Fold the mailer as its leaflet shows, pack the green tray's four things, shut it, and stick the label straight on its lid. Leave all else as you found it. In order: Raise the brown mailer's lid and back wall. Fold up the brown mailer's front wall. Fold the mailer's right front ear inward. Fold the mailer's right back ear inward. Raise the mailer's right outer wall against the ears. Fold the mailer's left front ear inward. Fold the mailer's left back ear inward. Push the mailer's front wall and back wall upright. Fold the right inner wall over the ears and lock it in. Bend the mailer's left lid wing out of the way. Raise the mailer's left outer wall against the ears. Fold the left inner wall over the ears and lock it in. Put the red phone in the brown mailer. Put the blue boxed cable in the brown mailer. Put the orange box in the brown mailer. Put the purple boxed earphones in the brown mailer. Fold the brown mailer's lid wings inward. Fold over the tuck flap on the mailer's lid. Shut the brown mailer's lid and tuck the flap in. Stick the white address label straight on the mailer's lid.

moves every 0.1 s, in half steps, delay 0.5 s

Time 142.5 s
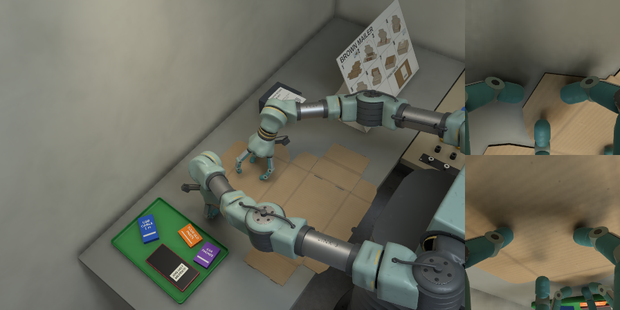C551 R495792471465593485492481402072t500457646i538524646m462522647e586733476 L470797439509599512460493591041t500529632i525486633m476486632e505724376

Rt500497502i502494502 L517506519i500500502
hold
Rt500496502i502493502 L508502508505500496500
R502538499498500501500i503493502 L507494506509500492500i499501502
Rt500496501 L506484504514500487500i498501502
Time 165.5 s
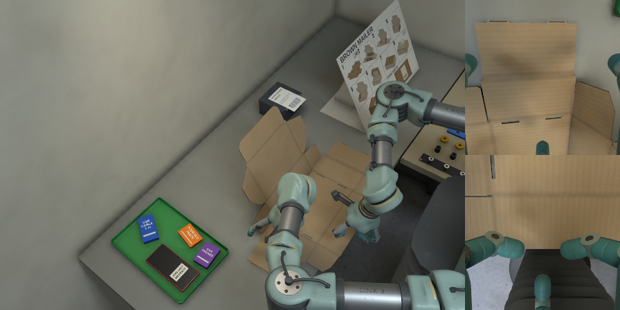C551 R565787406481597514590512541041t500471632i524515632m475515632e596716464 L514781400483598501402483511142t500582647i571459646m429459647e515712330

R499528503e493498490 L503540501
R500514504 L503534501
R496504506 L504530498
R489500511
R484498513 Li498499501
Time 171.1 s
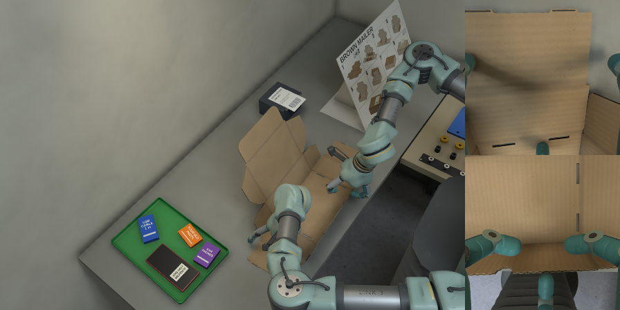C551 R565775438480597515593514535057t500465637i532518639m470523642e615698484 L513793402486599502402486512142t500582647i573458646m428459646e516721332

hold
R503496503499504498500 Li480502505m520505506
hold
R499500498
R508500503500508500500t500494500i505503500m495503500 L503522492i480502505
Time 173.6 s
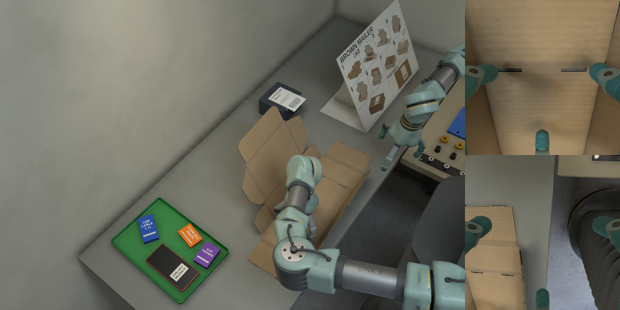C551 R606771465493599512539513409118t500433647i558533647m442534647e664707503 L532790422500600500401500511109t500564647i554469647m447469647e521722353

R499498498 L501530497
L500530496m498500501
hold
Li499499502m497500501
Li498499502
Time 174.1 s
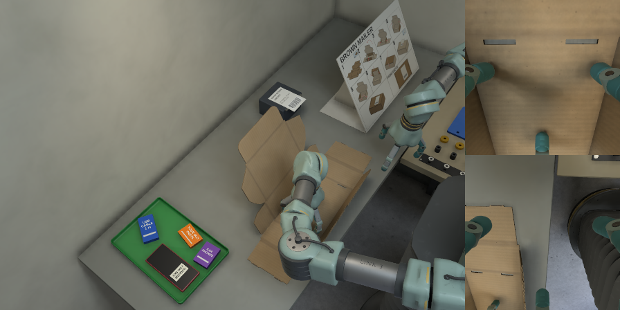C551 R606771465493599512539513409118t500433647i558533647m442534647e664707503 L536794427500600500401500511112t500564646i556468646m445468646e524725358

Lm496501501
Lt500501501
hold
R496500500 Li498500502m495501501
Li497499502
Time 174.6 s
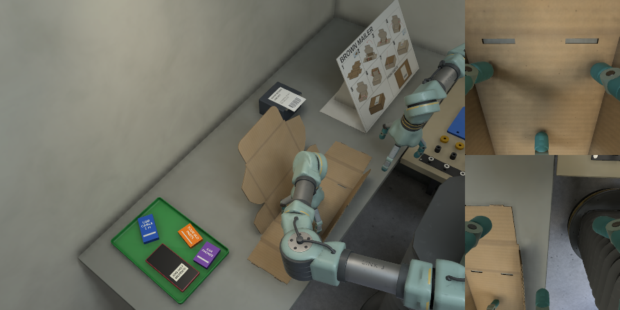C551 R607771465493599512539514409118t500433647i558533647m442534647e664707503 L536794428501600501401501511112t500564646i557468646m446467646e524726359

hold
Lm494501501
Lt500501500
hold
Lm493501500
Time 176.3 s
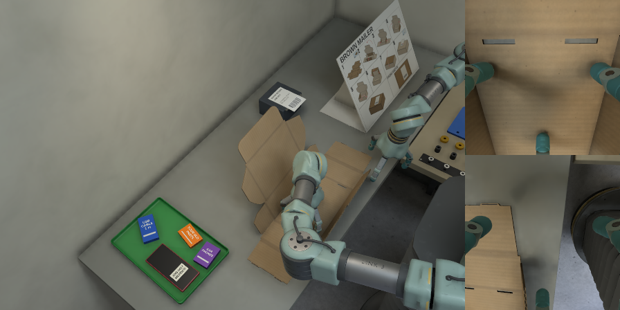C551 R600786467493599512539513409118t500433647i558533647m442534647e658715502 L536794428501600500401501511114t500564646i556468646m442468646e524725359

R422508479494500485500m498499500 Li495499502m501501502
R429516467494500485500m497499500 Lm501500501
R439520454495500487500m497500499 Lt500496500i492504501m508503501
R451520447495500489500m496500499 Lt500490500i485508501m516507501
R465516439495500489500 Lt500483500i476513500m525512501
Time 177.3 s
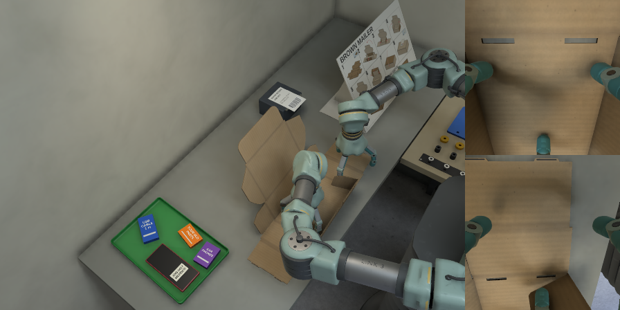C551 R574787467511599501540497408117t500433647i558533647m442532647e632715494 L536794428500600500401500511115t500563646i557468646m441467646e524725359

R499496507m500503500 Lt500506500i501498501m499499501
R492488547501500502500 Lt500507500i503498501m498498501
R499478579502500506500 Lt500506500i503497501m497498501
R514476594505500511500m501501500 Li504497501m496497501
R529484605503500518500 Lt500505500
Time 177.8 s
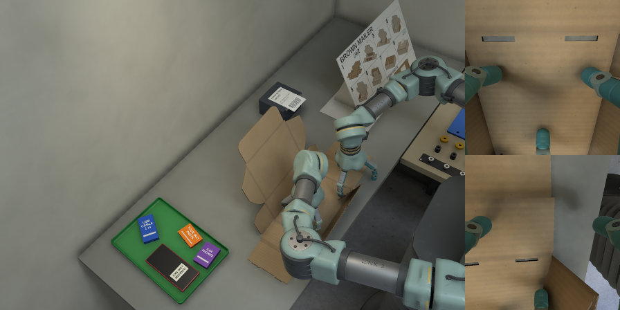C551 R575790455515599500540494408118t500433647i558533647m440532646e625718490 L536794428500600500401500511095t500554647i549473646m450472646e524725359

R536502611499502524500m501499500 Li505497501
R531510593496502521500 Lt500504500
R519510559497500514500 Lm495497500
hold
hold
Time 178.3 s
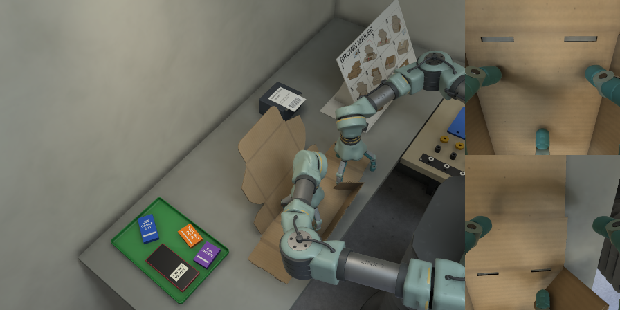C551 R575787466511599501540497408119t500433647i558533647m441535646e629716493 L536794428501600501401501511100t500559647i549472646m450471646e524725359

hold
R499500498
hold
hold
R499500498
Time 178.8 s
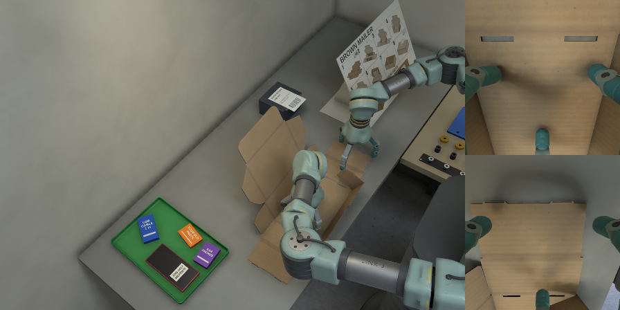C551 R579788480500600500540500408118t500433647i558533647m441534646e645717499 L536794428501600501401501511101t500561647i549472646m451471646e524725359

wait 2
R505494526500520500500
R507488553500540500500
R507484577500556500500
R498486581500560500500
R477490579498554501500
R455496573498544501500
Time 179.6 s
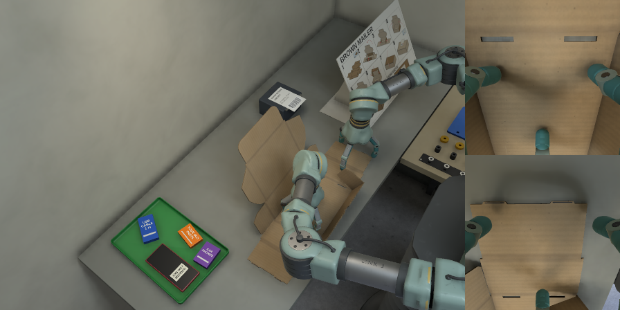C551 R579789480500600500540500408118t500433647i558533647m441534646e645717499 L536794428501600500401500511101t500561647i549472646m451471646e524725359

R433502568496536502500
R421506560496532502500
R422510537497522503500
R432512509
R441514473501504502500
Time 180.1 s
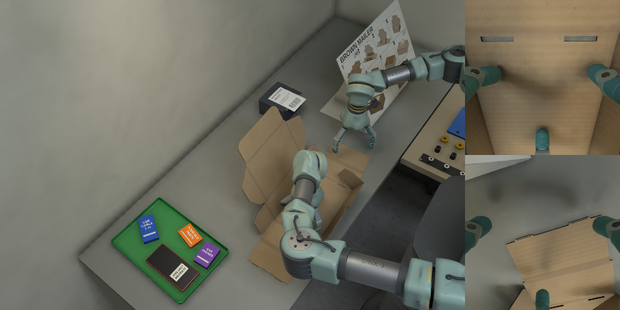C551 R579787494500600499506499400118t500433647i558533647m441534646e648716500 L536794428500600500401500511101t500561647i549472646m451471646e524725359

R453512446
R480504443497500503500
R511494450493500505500
R537486458492500512500
R548482456494500516500
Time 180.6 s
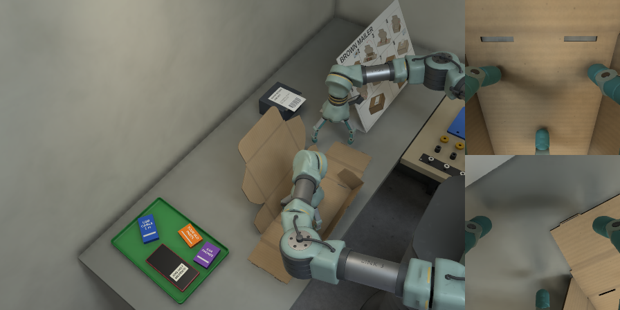C551 R565789503498600497489497401118t500433647i558533647m441534646e636718495 L536794428500600500401500511101t500561647i549472646m451471646e524725359

R545480448498496516500
R536478441505490513500
R519482433514486507500m501501501
R506486428520484502500m501501501
R492494425525484498500
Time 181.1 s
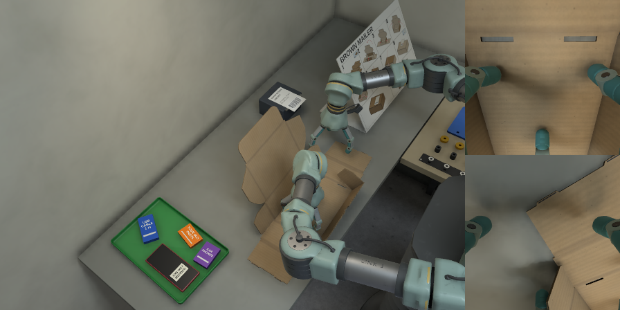C551 R563789494496600495488494401118t500433647i558533647m441534646e635720495 L536794428500600500401500511101t500561647i549472646m450471646e524725359

R480502428527484497500m501502500
R466506436528484495500m500503500
R455510445525484494500m500503499
R443510457522484495500m500503499
R437512470516484497500m499503499
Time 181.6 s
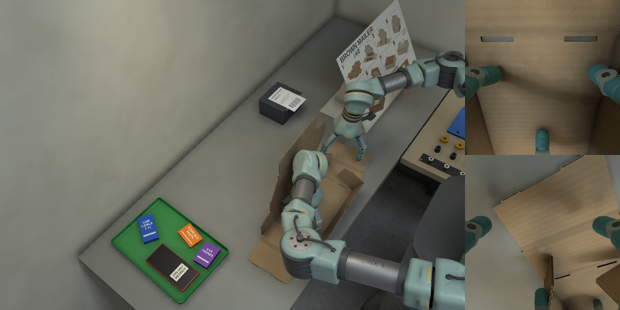C551 R569785482488599500495500400117t500433647i558533647m442532647e644720498 L536794428500600500401500511101t500561647i549472646m451471646e524725359

R435518484511488500500m498502499
R439522493
R456518499m497501499
R480508500m497501499
R520490502500502500500
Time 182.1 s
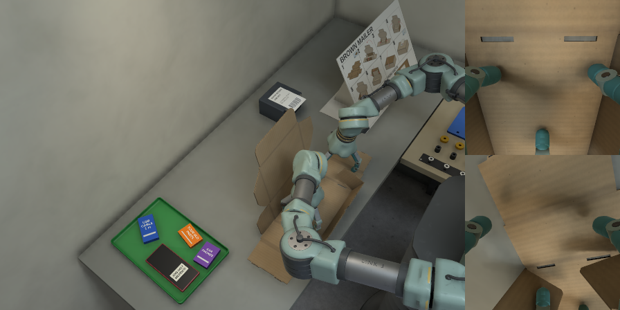C551 R562787471490598516506517402117t500433647i558533647m444534647e631718493 L536794428500600500401500511101t500561647i549472646m450471646e524725359

R557476506497506499500m497500500
R580472525487514501500m498499500
R586476539477514501500
R574490551475494493500
R554500551481468482500m501499501
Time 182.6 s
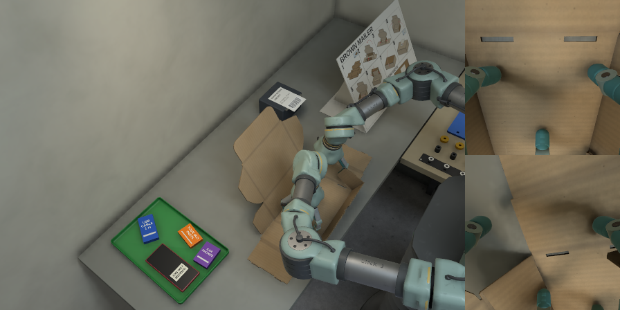C551 R553790470489598519510520403118t500433647i558533647m443535646e622720488 L536794428500600500401500511101t500561647i549472646m450471646e524725359

R538506549489444474500m502499501
R530508544495438472500
R522506532497452477500
hold
hold
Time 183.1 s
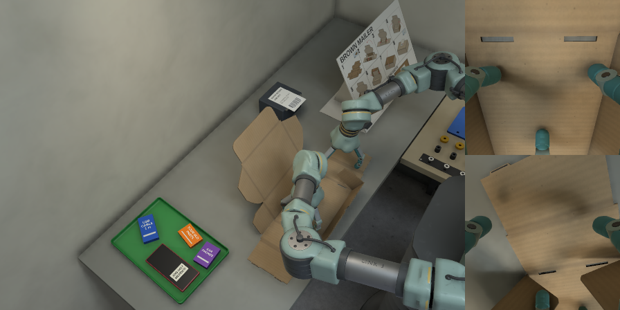C551 R567786475491599509507510401119t500433647i558533647m440535646e636719495 L536794428500600500401500511101t500562647i549472646m450471646e524725359

hold
hold
hold
R504498494494514502500t500508500i494496500m506496500
R511498489492526506500t500512500i491494500m510494500
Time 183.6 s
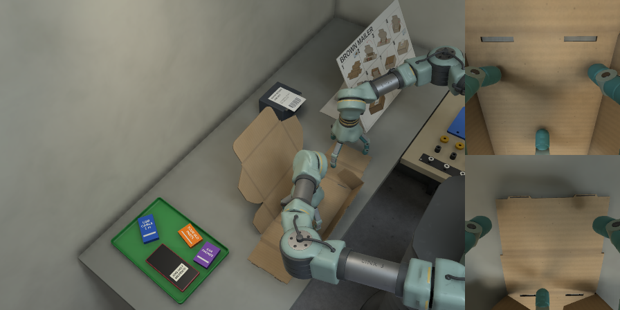C551 R572788482503600504539503408118t500433647i558533647m442534647e637715496 L536794428500600500401500511101t500561647i549472646m450471646e524725359

R516498487488538507500i491494500
R519498483486542508500t500507500i490495500m510495500
R519496483486544508500i490495500m510494500
R519496483485544506500t500504500i490495500m510494500
R519496483485544506500t500506500i490494495m510494496
R519496483485544506500t500508500i490494491m510494491e538516508
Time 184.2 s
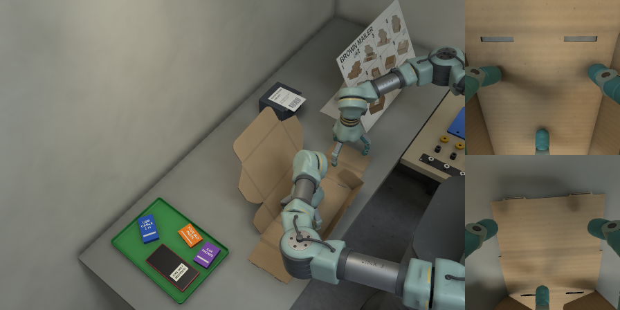C551 R573788482502600501532501405102t500442647i551529647m448530647e639715497 L536794428500600500401500511101t500561647i549472646m450471646e524725359

R521496487486544508500t500510497i489494486m511494487
R521498493485544506500t500512492i490494490m510494489
R522500506486546504500t500512489i497498494m503498494
R522504517487548501500t500512489i497498498m503498498
R522506527488550497500t500508495i498499498m502499498
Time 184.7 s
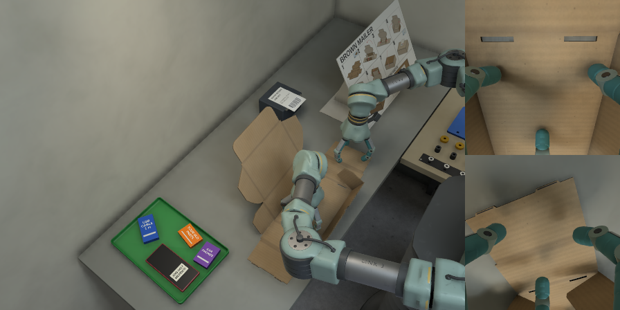C551 R577787478496600492503492400074t500450647i537521645m463521645e646720499 L536794428500600500401500511101t500561647i549472646m450471646e524725359

R524506536490552496500t500506500i490494495m510494495
R524506540489552494500t500496502i499499500m501500500
R522506541490550496500t500500498
R516504528492536497500t500503496i500500501m501500501
R509502516t500503497i502501501m498501501
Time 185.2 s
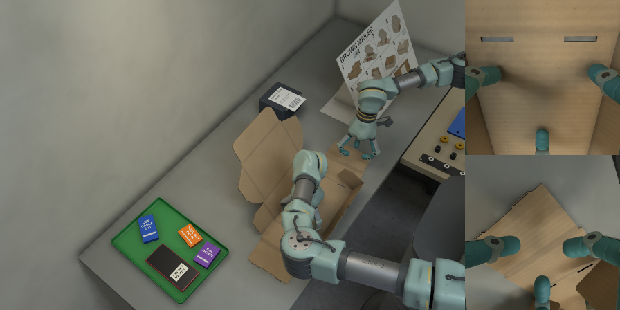C551 R581788479489598485472483406046t500468635i526515632m473515633e656723500 L536794428500600500401500511101t500562647i549472646m450471646e524725359

hold
hold
hold
hold
hold
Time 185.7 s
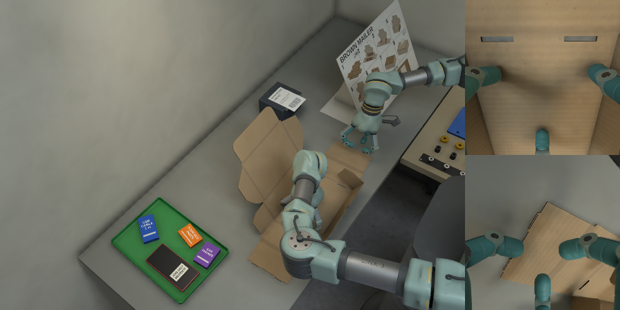C551 R586789486486597482443477421038t500471633i523513632m477513632e663725501 L536794428500600500401500511101t500562647i549472646m450471646e524725359

hold
R497496499
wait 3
R499498498
hold
hold
R491512504
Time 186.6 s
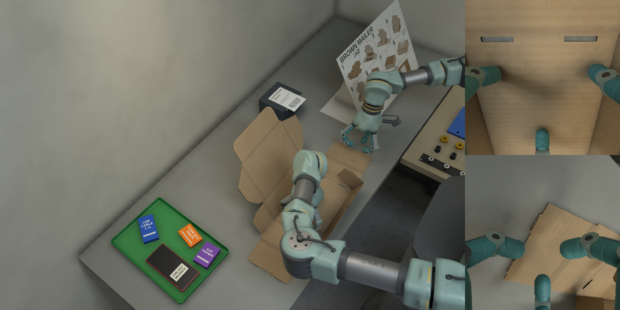C551 R586789486486597482442477422041t500472632i525514632m475514632e664725501 L536794428500600500401500511101t500562647i549472646m450471646e524725359

R482526510
R473538514
R471540514
R477538508
R486534502
R493522499
R497512497
R492508491500498500500
R489508485t500499501
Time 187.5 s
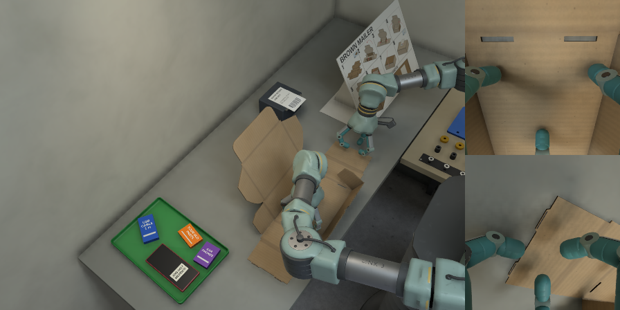C551 R583794488486597482442477422041t500472632i525514632m475514632e660728500 L536794428500600500401500511101t500562647i549472646m450471646e524725359

R484506478
R484506477
R487506479t500500502
hold
R495498489493500503500
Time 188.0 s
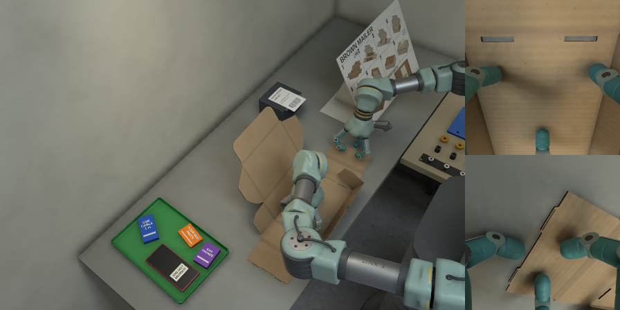C551 R581797489487598483442478422040t500472632i525514632m475514632e658730499 L536794428500600500401500511101t500562647i549472646m450472646e524725359

R495490489490500507500t500503502
R496482491487500510500
R496476491485498511500t500505501
R495468487485498511500t500506499
R491462484485498511500t500508497
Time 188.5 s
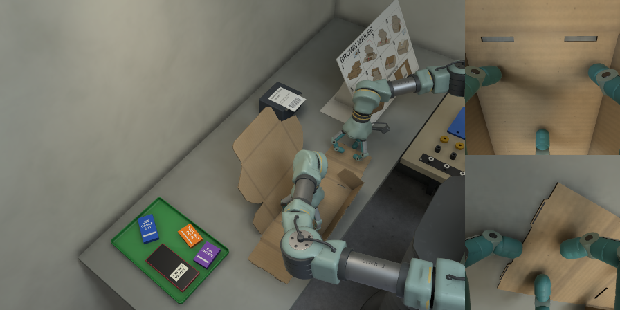C551 R579797487487598483442479421042t500469632i525514632m475514632e656730499 L536794428500600500401500511101t500562647i549472646m450472646e524725359

R487458479485500511500t500509496
R485456474485500511500t500511495
R480458469485500511500t500512495
R476460464485498511500t500514494
R475468461485498511500t500514495
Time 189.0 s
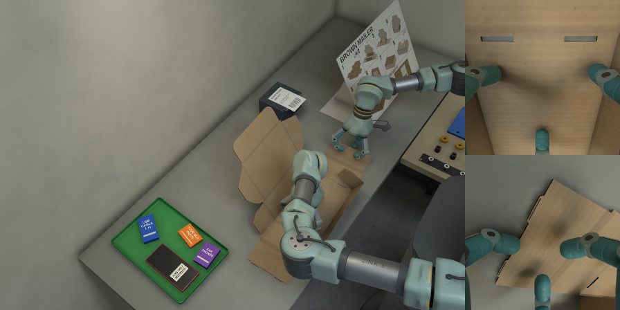C551 R579794486482596476443471423044t500466636i525514632m475514632e659730499 L536794428500600500401500511101t500562647i550472646m451471646e524725359

R474474459485498511500
R480488467488498507500t500507501
R487496479t500501503
Rt500496505
Rt500493507
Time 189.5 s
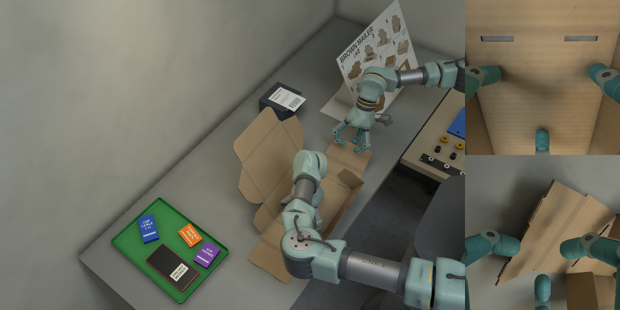C551 R577786484476592469445461426043t500468632i525514632m475514632e661728500 L536794428500600500401500511101t500562647i550472646m451471646e524725359

Rt500490508
Rt500489509
R503510501t500483511i505503503m495503503
R518514521505500496500t500476516i509506509m491505508
R527526534509500492500t500479513i505503503m495503503
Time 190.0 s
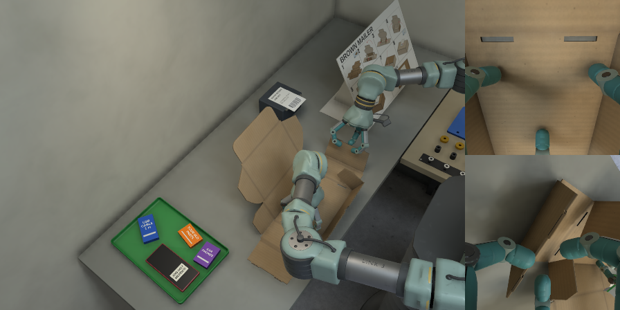C551 R574782479473589463448454428033t500483626i525514632m475514632e660729500 L536794428500600500401500511101t500562647i549472646m450471646e524725359

R522540527512498488500t500478513i509505510m491505510
R512544512511498491500t500481506i510506508m490506508
R501536497505500496500t500494505
R490528482495500504500t500504501i500500501m500500501
R477514466482500514500i500500501m500500501
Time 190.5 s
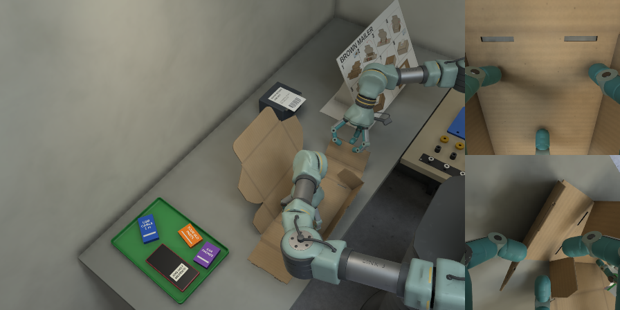C551 R575781481472589464447454428047t500471632i529516636m471517636e661728500 L536794428500600500401500511101t500562647i549472646m450472646e524725359

R466500456476500519500t500505500
R464494452474500520500t500502500
R466492456478502516500
R474496463485500511500
R479492470t500497500i503502500m497501500
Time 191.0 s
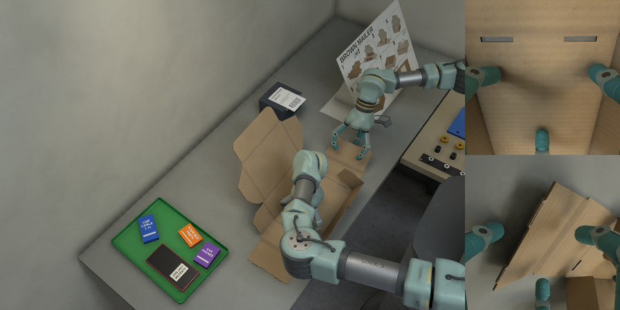C551 R578789484477592468446461426080t500448647i540523646m460523646e661730500 L536794428500600500401500511101t500562647i549471646m450471646e524725359

R484480477495500504500t500496500
R485464480495500504500
R488450483493500505500m499501500
R489442485492500506500
R488438483490500507500t500501501
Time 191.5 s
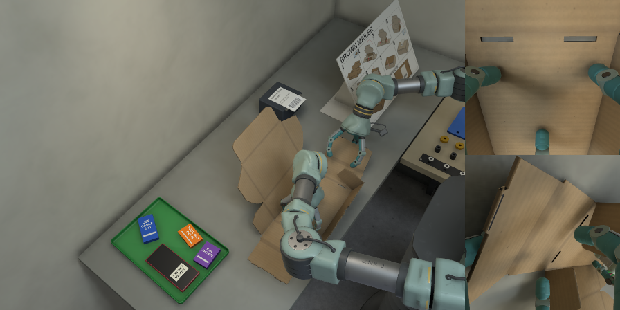C551 R571789476467583455451444433077t500454646i540523647m460523646e661736498 L536794428500600500401500511101t500562647i549472646m450471646e524725359

R484438478490500507500t500502501
R481442476490500507500t500503500
R486462482489500509500t500503500i501501500m498501500
R505514507485500511500
R520560526482500514500m499501500
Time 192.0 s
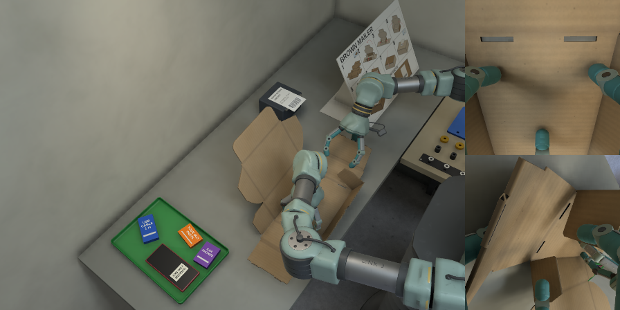C551 R569783472465580452453441435084t500448646i543525647m457524646e660735498 L536794428500600500401500511101t500562647i550472646m451471646e524725359

R522580527480500515500t500503500i501500500
R513568514480500515500
R496540495482500514500
R486512482483500512500t500496499i504502500m496502500
R484482478485500511500
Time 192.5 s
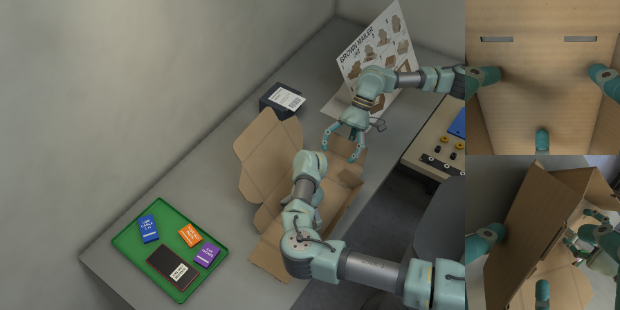C551 R566773469460574446456433440086t500448647i543525647m456525646e659734498 L536794428500600500401500511101t500562647i549472646m450471646e524725359

R486458478487500510500t500494500i505503500m495503500
R488442477489500509500t500491500i506504500m494504500
R486434471490500507500i505503500m495503500
R483434466492500506500t500488500i508505500m492504500
R482436462490500507500t500494500i504502500m496502500
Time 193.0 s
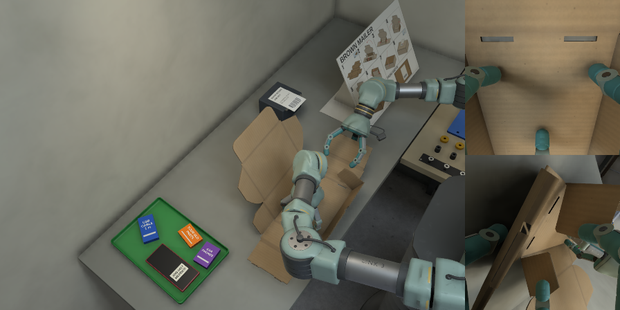C551 R568784471454562437463422450086t500449647i544526647m456526646e664743495 L536794428500600500401500511101t500562647i549472646m451471646e524725359

R478440459489500509500t500489499i508504500m492504500
R478448459485500511500t500498500i503502500m496502500
R479458461483500512500t500496500i506503500m494503500
R479468466479500513500
R481478471478500516500t500501501
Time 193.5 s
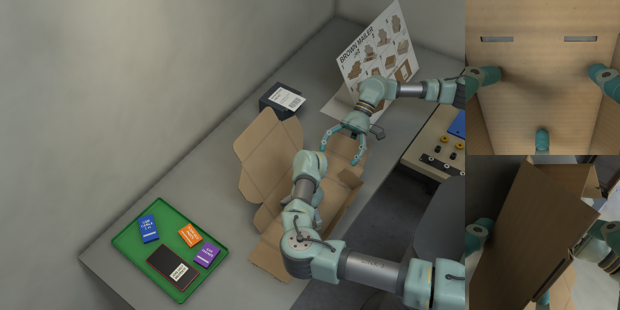C551 R565775466451554432468416456108t500435646i553531647m448530647e664743495 L536794428500600500401500511102t500562647i550472646m451471646e524725359

R484486477478500516500t500504501
R488492481481502512500t500506502
R493496494490502507500i496498500m504498500
R508500523503500497500
R522496552517500488500t500504501m504498500
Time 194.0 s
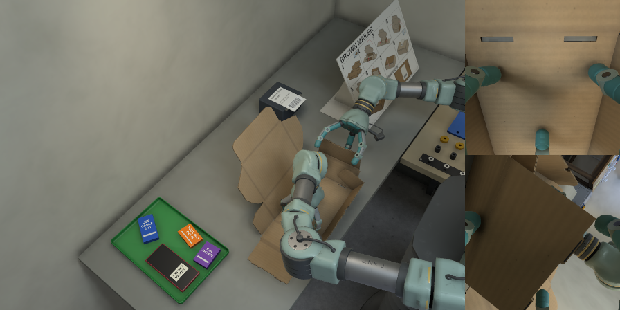C551 R561764459447544427474410464129t500422645i560535647m439535647e662744494 L536794428500600500401500511102t500562647i550472646m451471646e524725359

R537486571530500479500t500504501i499500500m501500500
R546470572540500472500t500513502i488493501m513493501
R546452567546500465500t500508501i493496501m507496501
R540448553544500466500t500507501i493496501m507496501
R524460536t500506500i494497500m505497500
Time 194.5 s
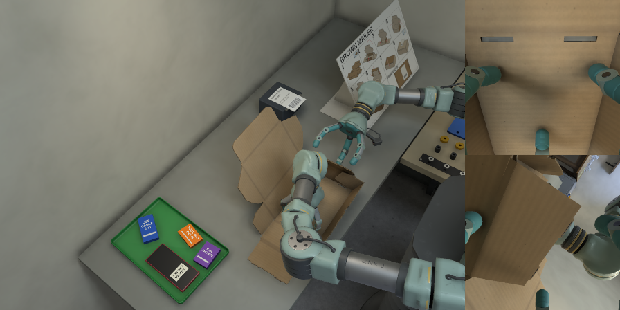C551 R559763457444533424480406473125t500424646i559534647m441534647e661749492 L536794428500600500401500511102t500562647i549472646m451471646e524725359

Rt500501499i505503499m494503499
R502492506507500495500
R500498500
hold
R498498496
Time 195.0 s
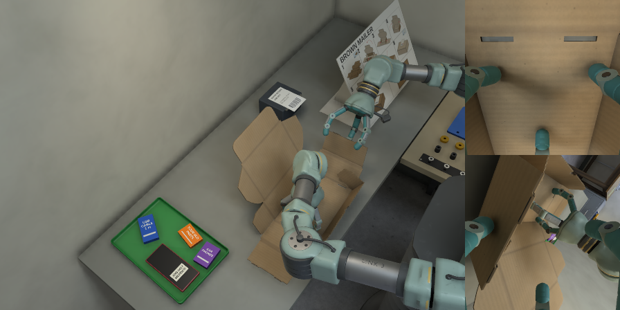C551 R568758470453560435465420451104t500435648i550529648m450529648e664732499 L536794428500600500401500511102t500562647i549472646m451471646e524725359

R496478486512496497500 L500518489
R492458477527490493500 L500500489
R489458474546476491500 L499478487
R489480479557462491500 L499454487
R488502481564450492500 L497420488501500502500t500501500i503498500m497498501
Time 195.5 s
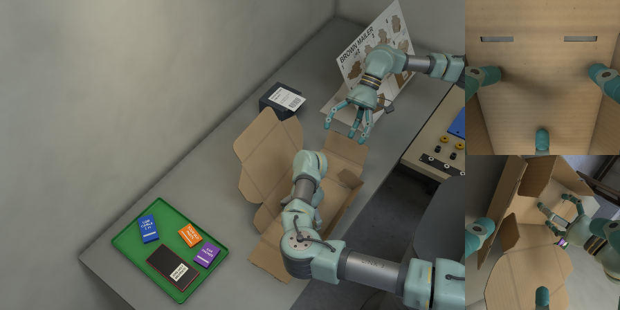C551 R569756473456567440460426446111t500436647i555532647m445532647e664728500 L536794428500600500401500511102t500562647i549472646m451471646e524725359

R484516478565444494500 L497394488t500503500i503498500m497498500
R474520465560440494500 L496386480t500504500i504498500m496498500
R464524450551438493500 L494390466
R450524434545438489500 L495412441501500502500
R442526420543438488500 L497436416500500504500
